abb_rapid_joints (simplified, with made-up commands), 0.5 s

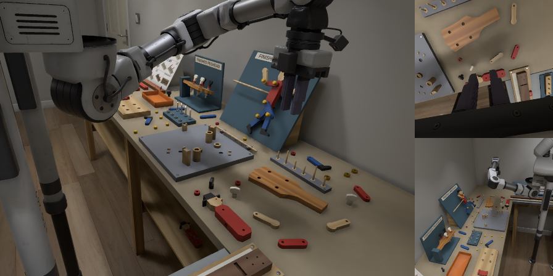R joints -34 107 69 109 67 103 96, 631 -175 265, 0 0 -100, 6 -100 0, 20. Torso joints 635. Base. Camera 222 -591 440, 41 81 -43, 90 -43 5
MoveAbsJ [-33.9,106.9,69.1,108.5,66.7,103.1,96.1], v10, fine, tool0;
g_MoveTo 20.3;
Set_torso [634.8];
Set_base [0.0,0.0,0.0];

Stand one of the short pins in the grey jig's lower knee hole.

MoveAbsJ [-43.3,106.7,75.1,96.2,72.0,101.8,117.5], v300, fine, tool0;
g_MoveTo 18.0;
Set_base [0.0,0.2,0.0];
